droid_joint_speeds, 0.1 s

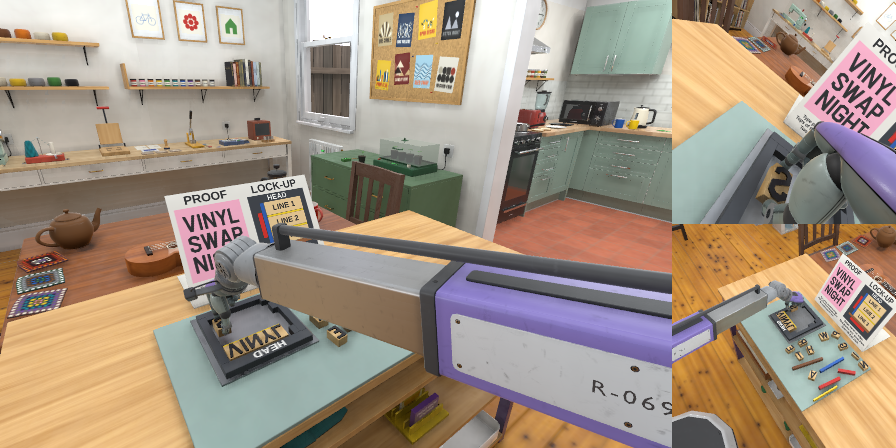R joints -24 80 259 -11 -44 21, 820 341 54, 0 2 -100, 99 17 0, 19, tips 15 17 122, 15 70 123, 7 33 73, -8 28 67, -17 31 59. Torso joints 708. Base. Camera 144 388 550, 83 -40 -38, -43 -90 1

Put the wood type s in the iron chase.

[-0.01, -0.06, 0.012, -0.02, 0.06, 0.04, 0.96, 0.000, 0.000, 0.000, 0.000, 0.000, 0.000, 0.000, 0.000, 0.000, 0.000, 0.000, 0.000, 0.000, 0.000, 0.000, 0.000, 0.000, 0.000, 0.00]
